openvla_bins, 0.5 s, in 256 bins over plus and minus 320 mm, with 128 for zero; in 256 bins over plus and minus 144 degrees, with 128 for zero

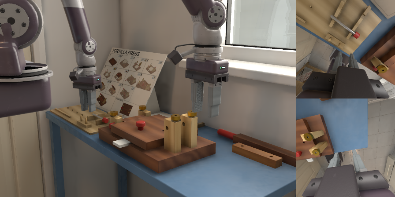R 138 26 805, 0 97 24, 59 19 -78, 42. L -218 34 1211, 1 97 23, 88 10 -47, 24. Base. Camera 409, -1 -97 -24

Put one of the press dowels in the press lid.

128 128 128 128 128 128 115 123 133 138 128 124 127 64 128 128 128
